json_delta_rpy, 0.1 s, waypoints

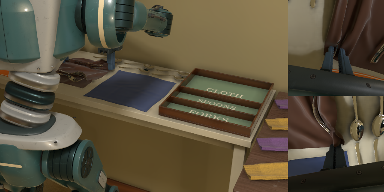R 535 -85 22, 0 -1 -100, 97 -26 0, 2. L 583 128 18, -1 0 -100, -96 26 1, 13. Base. Camera -992 -493 719, 87 16 -46, 18 -98 1

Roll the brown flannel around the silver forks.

{"right": {"position": {"x": 0.4, "y": 0.5, "z": 0.0}, "rotation": {"roll": 0.1, "pitch": -0.4, "yaw": 0.0}, "grip": 0.04}, "left": {"position": {"x": 0.0, "y": 0.0, "z": -1.0}, "rotation": {"roll": 0.0, "pitch": 0.1, "yaw": 0.0}, "grip": 0.07}, "base": {"forward": 0.0, "left": -0.1, "turn_left": 0.0}}
